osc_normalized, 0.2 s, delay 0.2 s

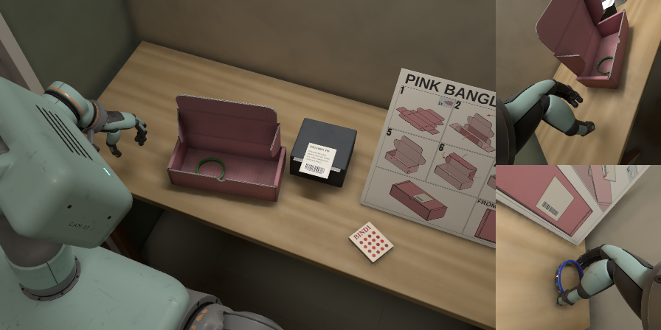R 444 -690 798, -10 -15 -98, 83 -56 0, 60, tips 13 0 106, 18 73 105, 3 73 105. L 417 190 883, -8 3 -100, -90 43 8, 40, tips 13 -13 104, 18 -66 105, 4 -66 105. Base. Camera -44 -327 1743, 49 26 -83, 40 -92 -5

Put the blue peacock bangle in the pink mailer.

[0.002, -0.001, 0.064, 0.000, 0.000, 0.000, -0.14, 0.000, 0.000, 0.000, 0.000, 0.000, 0.000, 0.000, 0.000, 0.000, 0.000, 0.000, 0.000, 0.000, 0.000, 0.000, 0.01, 0.000, 0.000, 0.000, 0.000, 0.000, 0.000, 0.000, 0.000, 0.000, 0.000, 0.000, 0.000]
